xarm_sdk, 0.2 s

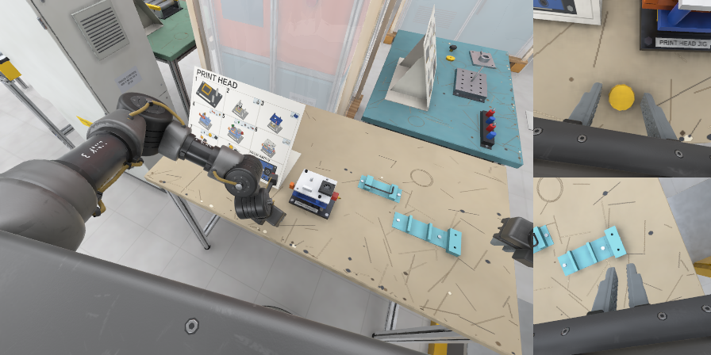R 437 -462 1042, 35 -15 -92, -40 -92 0, 14. L 462 84 882, 39 -17 -91, -41 -91 -1, 54. Base. Head 14 55. Camera 120 18 1579, 55 14 -82, 25 -97 0
right.set_servo_cartesian([436.6, -461.6, 1042.5, 180.0, -22.7, -23.3])
right.set_gripper_position(110)
left.set_servo_cartesian([462.2, 84.0, 881.5, -179.6, -25.1, -24.5])
left.set_gripper_position(415)
base.move(0.0, 0.0, 0.0)
head.move(14.4, 55.1)

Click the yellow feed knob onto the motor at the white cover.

right.set_servo_cartesian([436.6, -461.9, 1042.4, 180.0, -22.7, -23.3])
left.set_servo_cartesian([461.6, 84.3, 877.3, -179.7, -25.1, -24.4])
